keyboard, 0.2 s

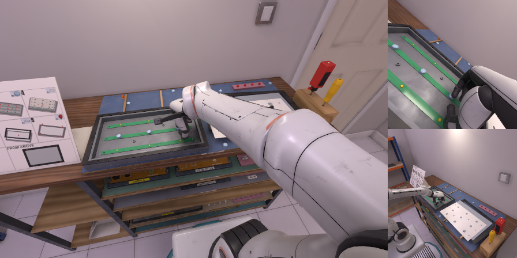R -55 514 489, -2 100 5, -33 -6 94, 8, tips 24 46 155, 25 87 157, 9 62 105, -14 57 93, -30 56 84. Base. Head -11 46. Camera 538, 0 72 70, 100 0 0

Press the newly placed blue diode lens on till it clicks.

> r5 index 0 1 1
